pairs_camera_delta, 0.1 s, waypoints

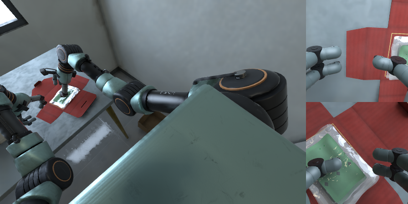R -469 -65 647, -61 54 58, -47 -84 28, 40, tips 0 -29 129, 12 28 131, -12 28 131. L -507 48 567, -13 36 92, 40 -83 38, 40, tips 0 29 130, 12 -28 131, -12 -28 130. Base. Camera 1336, 0 -50 -87

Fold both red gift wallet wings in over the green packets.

R: position x=+0 y=+5 z=+6 rotation rx=+0.1 ry=+0.4 rz=-0.1 grip=+1 thumb thumb_x=+0 thumb_y=+0 thumb_z=+1 index index_x=+0 index_y=+0 index_z=+0 middle middle_x=+0 middle_y=+0 middle_z=+0 | L: position x=+0 y=-1 z=+0 rotation rx=+0.1 ry=+0.3 rz=+0.7 grip=+1 thumb thumb_x=+0 thumb_y=+0 thumb_z=+0 index index_x=+0 index_y=+0 index_z=+0 middle middle_x=+0 middle_y=+0 middle_z=+0 | base forward=+0 left=+0 turn_left=+0.0
